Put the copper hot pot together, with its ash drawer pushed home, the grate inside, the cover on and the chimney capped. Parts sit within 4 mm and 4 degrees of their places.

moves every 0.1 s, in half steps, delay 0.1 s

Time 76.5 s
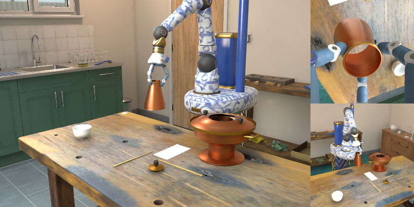C514 R500569642486597478401486499054t500464646i530518646m471517646e565470698

R580472443499484497500
R580472443498484499500
R583472442498484499500
R583474442501484498500
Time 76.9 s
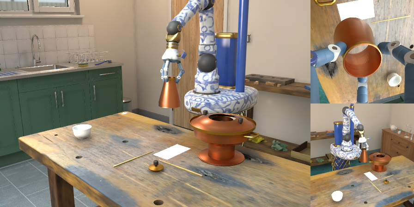C514 R519563629489597476402486487054t500464646i530518646m471517646e569469704

R581476441501484498500
R579478440498484499500
R581480441498484499500
R581480441499484497500
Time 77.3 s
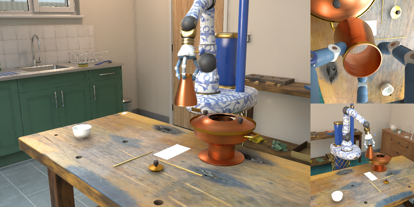C514 R540558615493597475404486474054t500464646i530518646m471517646e571469702

R582484439499484497500
R584490440498484499500
R584494440498484499500
R581502441498484499500
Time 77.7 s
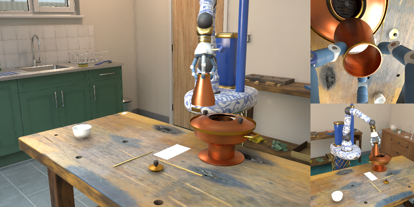C514 R557556604496597475408487464054t500464646i530518646m471517646e572470697

R575518445498484499500
R563530454498486499500
R537532472498488499500
R516530488500492500500
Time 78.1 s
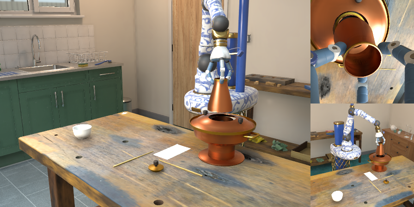C514 R573561592499597474413487453054t500464646i530518646m471517646e573472685

R504516497
R500504500
R499498502498500499500
hold
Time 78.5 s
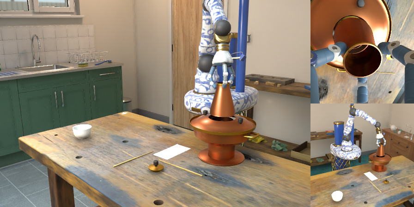C514 R574564592500597474413487452054t500464646i530518646m471517646e573472683

R499498502
R500504500502500501500
R504512497
R504516497502500501500e509504487
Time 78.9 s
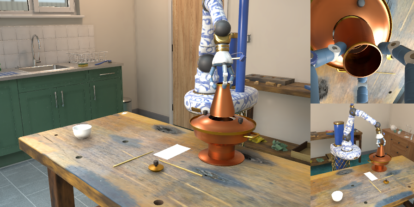C514 R574565591499597475413487452054t500464646i530518646m471517646e573472682

R500518500
R499518502
R499518502
R500520500
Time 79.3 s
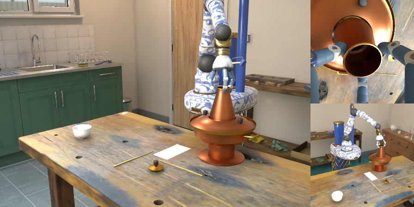C514 R574570591499597475413487452054t500464646i530518646m471517646e574473680

R502522501
R501518503
R499514502
hold
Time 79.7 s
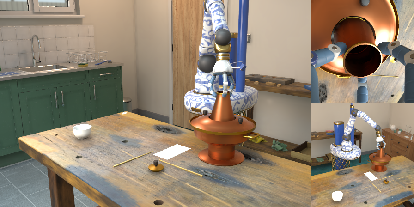C514 R574575591499597475413487452054t500464646i530518646m471517646e574474678

R500502500
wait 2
Rt499510497i487492496m512493496
Rt500503499i495497499m504498499
R502500501t500499500i501500500m499500500
R502496501t500498500i501500500m499500500
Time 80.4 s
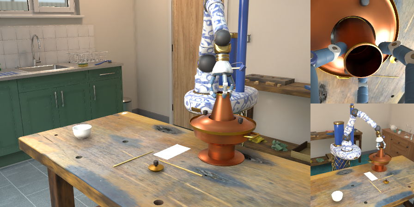C514 R574575591499597475413487452055t500464646i531519647m471518646e574474677

R501486503t500498500i501501500m499500500
R500472504t500498500i501501500m498501500
R499458506t500495500i504503500m494503500
R500452504t500491500i508504499m491505500
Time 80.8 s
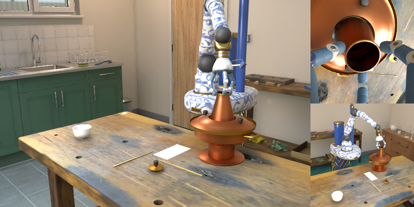C514 R574571592499597475413487452060t500462646i533520647m469519646e574473679

R500460504i507503500m492504500
R501474503
R499486502
hold
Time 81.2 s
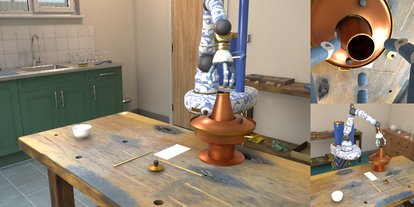C514 R574563593499597475413487452077t500453646i540523647m461523646e574472684

hold
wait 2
R485490494493502501500t500503501i498499500m502498501
R464480487486504501500t500508501i493496500m507496501
R440476481481508501500t500512500i490494500m510494500
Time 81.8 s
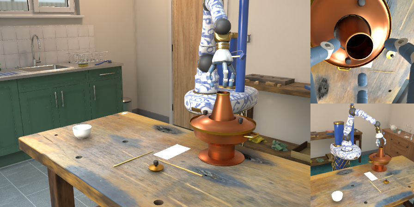C514 R572561592498596472413485453075t500455647i540523647m461523647e574471686

R419480473478512502500t500512500i489494500m511494500
R410500470479512505500t500513500i489494500m511494500
R407524471481512506500t500508500m507496500
R413546472484514505500t500505499i494496498m506496498
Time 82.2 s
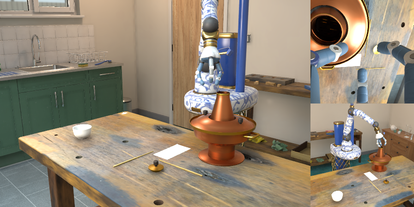C514 R556559586495591460410478462050t500468647i529517647m472517647e572471686

R418562475486514504500t500502500i498499500m502498500
R425572476488512505500t500502499i498499499m502499499
R431578477489512503500t500506498i493496498m507496498
R437582478493514501500t500501500i499499500m502499500
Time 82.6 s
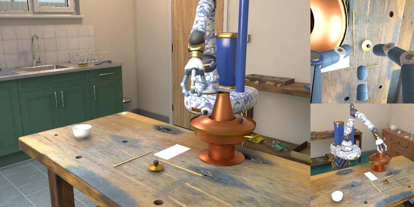C514 R536573579487586451408471475038t500474646i524514646m477513646e565476673

R439584479497514501500t500501500i498499500m502499500
R440584477497512501500t500505499i494496498m507496498
R443588474500512500500t500499501i501500501m498501501
R443588474504512497500
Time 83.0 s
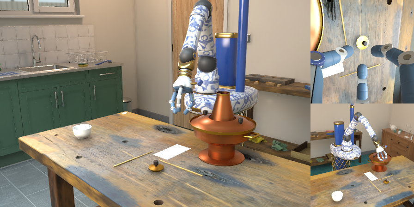C514 R523589574482585450406471484030t500476646i520512645m481511645e558483662

R446588474505512496500m495503502
R445588471505512496500
R448588470507512495500
R450584471510512494500
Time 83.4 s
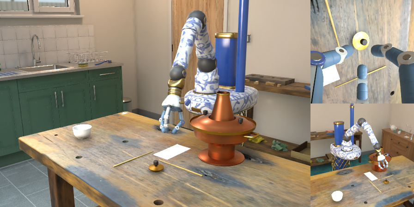C514 R509611567480588456404475492034t500475647i522512646m478512647e548501644

R455576474510512494500
R467556480509508496500
R481536485506504497500
R490518493504502497500
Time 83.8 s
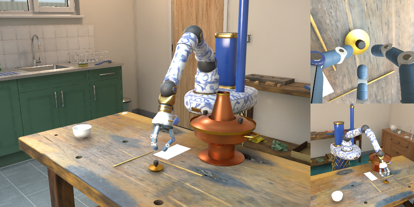C514 R501624562481591464402479497034t500475647i522512646m478513647e545513637

hold
hold
hold
R498514495501502503500
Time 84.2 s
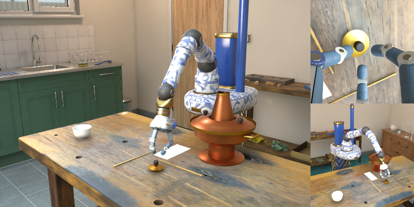C514 R500627561482592466402480498034t500475647i522512646m478513647e544516636

R496528491
R496536491501502503500
R495536493501500503500t500502500i498499500m502499500
R498532495t500504499i496498499m505497499
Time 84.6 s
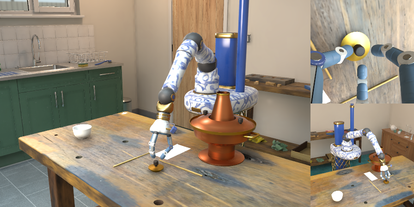C514 R499632560480592466402478499034t500475647i522512647m478513647e545521633

R497526496t500502500i498499500m502499500
R499514497
Rm499501500
hold
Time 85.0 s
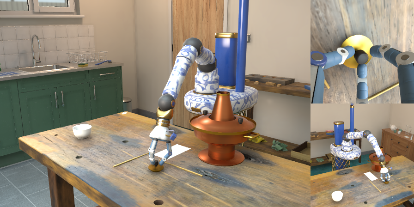C514 R498638559480592467403478499029t500477647i520511646m481511647e544526631

hold
Rt500503500i498499500m502499500
Rt500505500i496498500m504498500
Rt500505500i496498500
Rt500505500i496498500m504497500
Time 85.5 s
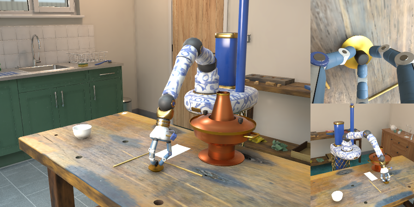C514 R499638559480592467403478499024t500480647i518510647m482510647e544526631

Rt500505500i496498500m504497500
Rt500506500i496498500m504497500
Rt500503499i497498499m503498499
Rt500508496i490494495m510494495
